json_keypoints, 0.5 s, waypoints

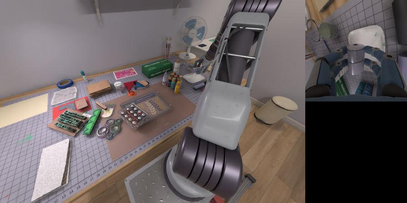R 787 -598 891, 43 -16 -89, -86 21 -46, 37, tips 18 -26 146, 18 27 146, -18 27 146, -18 -27 146. Base. Camera 297 149 1336, 59 -35 -73, -51 -86 0
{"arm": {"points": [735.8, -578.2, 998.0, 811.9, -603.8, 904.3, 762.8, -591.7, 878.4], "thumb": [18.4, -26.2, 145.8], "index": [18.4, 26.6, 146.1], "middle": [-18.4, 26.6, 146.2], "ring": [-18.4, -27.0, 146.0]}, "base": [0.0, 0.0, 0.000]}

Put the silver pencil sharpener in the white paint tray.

{"arm": {"points": [740.0, -569.1, 971.6, 809.9, -593.2, 874.8, 773.3, -584.2, 855.4], "thumb": [18.4, 1.2, 134.4], "index": [18.4, -12.6, 127.5], "middle": [-18.4, -13.7, 126.6], "ring": [-18.4, 12.6, 127.5]}, "base": [0.0, 0.2, 0.000]}
